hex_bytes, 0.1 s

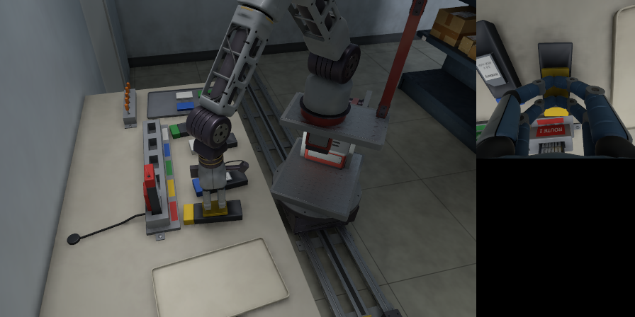R -62 691 603, 1 100 0, 12 0 -99, 0, tips 18 -8 142, 18 4 141, -18 5 141, -18 -6 141. Base. Camera 744, 0 66 75, 100 0 0

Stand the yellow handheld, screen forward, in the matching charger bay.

800800800800800800DA1800800800800800800800800800800800800800800800
